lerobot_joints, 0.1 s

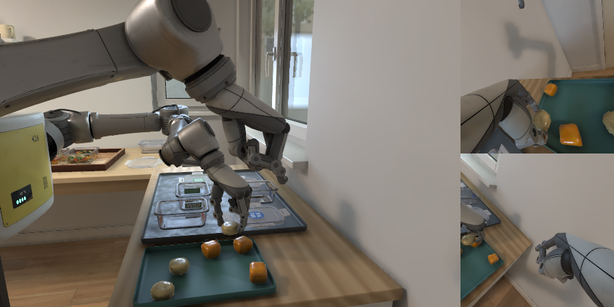R joints 78 84 -50 110 90 -73 30, 644 -356 268, 0 1 -100, 95 30 0, 0, tips 27 85 103, 31 114 134, 5 43 70, -11 40 63. L joints 89 33 -80 105 59 -61 62, 638 -111 82, 1 0 -100, -79 62 -1, 27, tips 13 -19 134, 16 -77 135, 7 -48 73, -11 -44 65. Torso joints 565. Base. Camera 578 -747 402, 9 97 -22, 100 -9 0
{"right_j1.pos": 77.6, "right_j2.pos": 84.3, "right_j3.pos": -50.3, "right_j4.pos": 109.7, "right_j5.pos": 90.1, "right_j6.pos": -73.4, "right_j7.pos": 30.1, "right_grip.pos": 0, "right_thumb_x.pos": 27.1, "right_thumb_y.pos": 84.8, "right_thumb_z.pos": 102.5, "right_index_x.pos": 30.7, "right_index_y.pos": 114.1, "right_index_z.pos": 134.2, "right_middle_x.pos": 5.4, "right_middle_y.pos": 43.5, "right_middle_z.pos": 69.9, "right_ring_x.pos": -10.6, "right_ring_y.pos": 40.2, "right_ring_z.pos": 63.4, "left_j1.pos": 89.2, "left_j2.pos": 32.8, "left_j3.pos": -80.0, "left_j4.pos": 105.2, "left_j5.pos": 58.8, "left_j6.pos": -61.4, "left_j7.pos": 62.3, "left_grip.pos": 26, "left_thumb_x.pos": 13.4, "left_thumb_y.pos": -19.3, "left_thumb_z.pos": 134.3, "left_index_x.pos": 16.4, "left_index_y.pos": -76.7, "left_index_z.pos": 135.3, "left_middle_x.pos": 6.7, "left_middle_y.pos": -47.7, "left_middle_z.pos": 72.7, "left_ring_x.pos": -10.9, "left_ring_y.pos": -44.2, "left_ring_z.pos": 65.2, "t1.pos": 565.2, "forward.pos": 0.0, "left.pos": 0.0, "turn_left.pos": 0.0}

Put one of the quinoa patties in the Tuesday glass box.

{"right_j1.pos": 77.7, "right_j2.pos": 84.3, "right_j3.pos": -50.3, "right_j4.pos": 109.7, "right_j5.pos": 90.3, "right_j6.pos": -73.5, "right_j7.pos": 30.0, "right_grip.pos": 0, "right_thumb_x.pos": 27.2, "right_thumb_y.pos": 85.8, "right_thumb_z.pos": 101.7, "right_index_x.pos": 30.6, "right_index_y.pos": 118.8, "right_index_z.pos": 131.1, "right_middle_x.pos": 5.5, "right_middle_y.pos": 43.2, "right_middle_z.pos": 68.7, "right_ring_x.pos": -10.4, "right_ring_y.pos": 40.4, "right_ring_z.pos": 63.8, "left_j1.pos": 87.7, "left_j2.pos": 39.6, "left_j3.pos": -79.1, "left_j4.pos": 107.7, "left_j5.pos": 61.3, "left_j6.pos": -59.4, "left_j7.pos": 57.2, "left_grip.pos": 11, "left_thumb_x.pos": 13.5, "left_thumb_y.pos": -24.9, "left_thumb_z.pos": 133.9, "left_index_x.pos": 17.2, "left_index_y.pos": -71.4, "left_index_z.pos": 135.0, "left_middle_x.pos": 6.8, "left_middle_y.pos": -47.7, "left_middle_z.pos": 72.6, "left_ring_x.pos": -10.9, "left_ring_y.pos": -45.2, "left_ring_z.pos": 64.2, "t1.pos": 564.2, "forward.pos": 0.0, "left.pos": 0.0, "turn_left.pos": 0.0}
